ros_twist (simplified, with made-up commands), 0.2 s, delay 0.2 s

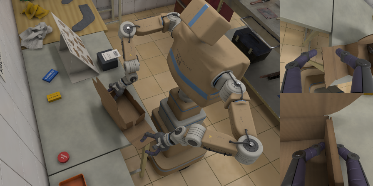R 531 -122 17, 71 0 -70, 4 -100 4, 4, tips 0 -9 145, 0 12 146. L 458 274 106, 54 -38 -75, 9 -86 50, 42, tips 0 30 146, 0 -29 147. Base. Camera 728 680 1189, -28 -53 -80, -91 42 5

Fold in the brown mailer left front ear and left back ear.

right_twist: {linear: {x: -0.009, y: 0.006, z: -0.001}, angular: {x: 0.00, y: 0.02, z: -0.25}}
right_gripper: {position: 0.000}
right_thumb: {thumb_x: 0.000, thumb_y: 0.000, thumb_z: 0.000}
right_index: {index_x: 0.000, index_y: 0.000, index_z: 0.000}
left_twist: {linear: {x: 0.070, y: 0.012, z: -0.001}, angular: {x: -0.02, y: 0.00, z: -0.21}}
left_gripper: {position: 0.042}
left_thumb: {thumb_x: 0.000, thumb_y: 0.000, thumb_z: 0.000}
left_index: {index_x: 0.000, index_y: 0.000, index_z: 0.000}
cmd_vel: {linear: {x: 0.000, y: 0.000}, angular: {z: 0.00}}
